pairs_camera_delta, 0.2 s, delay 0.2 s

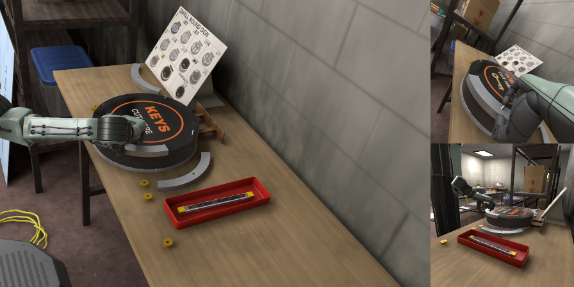R -276 13 1324, -14 62 77, 25 -73 63, 15, tips 22 32 129, 23 78 131, 8 54 76, -14 52 67. Base. Camera 908, 16 -79 -59

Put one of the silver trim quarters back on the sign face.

position x=+0 y=+0 z=+0 rotation rx=+0.0 ry=+0.0 rz=-0.1 grip=+1 thumb thumb_x=+0 thumb_y=-1 thumb_z=+0 index index_x=+0 index_y=+1 index_z=+0 middle middle_x=+0 middle_y=+0 middle_z=+0 ring ring_x=+0 ring_y=+0 ring_z=+0 | base forward=+0 left=+0 turn_left=+0.0
